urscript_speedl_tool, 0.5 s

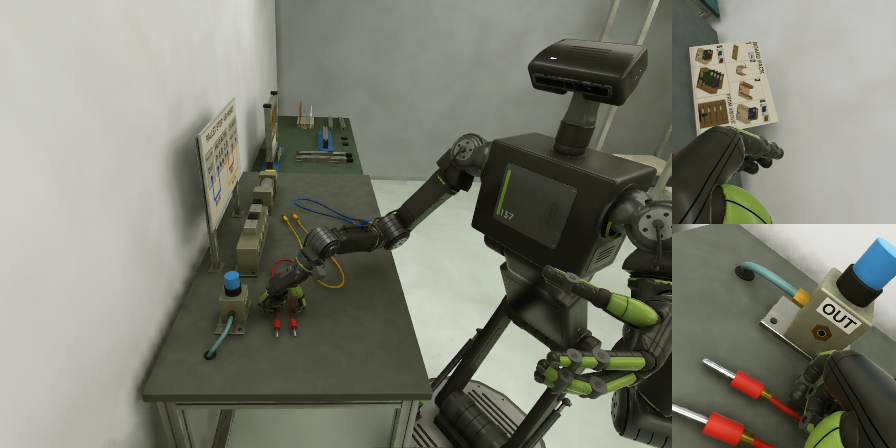R -105 700 752, 3 99 -11, -99 1 -12, 29, tips 16 17 107, 16 77 107, 6 44 74, -10 40 67, -21 39 59. L 248 279 313, -94 -13 32, 34 -25 91, 96, tips 15 12 123, 21 -106 124, 4 -106 125, -13 -107 122, -28 -104 102. Base. Camera 1540, 2 49 87, 100 -4 0

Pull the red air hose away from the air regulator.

speedl(in_tool([0.000, 0.000, 0.007, 0.00, 0.00, 0.00]), a=5) # right
rq_move(178) # right
set_thumb([0.000, 0.000, 0.000]) # right
set_index([0.000, 0.000, 0.000]) # right
set_middle([0.000, 0.000, 0.000]) # right
set_ring([0.000, 0.000, 0.000]) # right
set_little([0.000, 0.000, 0.000]) # right
speedl(in_tool([0.000, 0.001, -0.001, 0.00, 0.00, 0.00]), a=5) # left
rq_move(0) # left
set_thumb([0.000, 0.000, 0.000]) # left
set_index([0.000, 0.000, 0.000]) # left
set_middle([0.000, 0.000, 0.000]) # left
set_ring([0.000, 0.000, 0.000]) # left
set_little([0.000, 0.000, 0.000]) # left
set_base([0.000, 0.000, 0.000])
